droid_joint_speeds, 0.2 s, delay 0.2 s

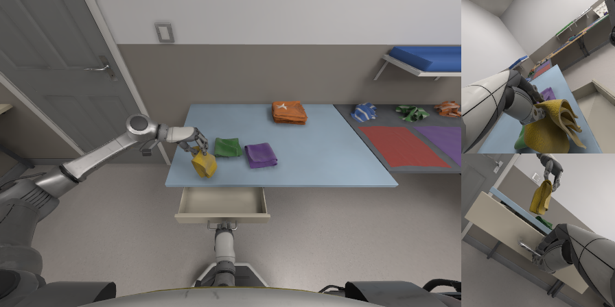R joints 1 16 -88 98 -71 -85 97, 323 36 681, 58 0 -81, 81 1 58, 0, tips 19 53 131, 23 63 135, 6 60 135, -11 67 131. L joints 36 55 -41 98 -64 49 119, 557 118 922, 7 -43 -90, -15 88 -44, 6, tips 16 -37 135, 27 -58 136, 6 -60 138, -11 -54 132. Torso joints 686. Base. Head 0 48. Camera 135 2 1382, 67 0 -75, 0 -100 0

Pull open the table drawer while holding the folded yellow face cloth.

[-0.06, 0.00, -0.04, 0.00, -0.06, -0.03, 0.01, 1.00, 0.000, 0.000, -0.005, 0.000, 0.000, 0.000, 0.000, 0.000, 0.000, 0.000, 0.000, 0.000, 0.00, 0.00, 0.00, 0.00, 0.00, 0.00, 0.00, 1.00, 0.000, 0.000, 0.000, 0.000, 0.000, 0.000, 0.000, 0.000, 0.000, 0.000, 0.000, 0.000, 0.000, 0.000, 0.000, 0.00, 0.00, 0.00]
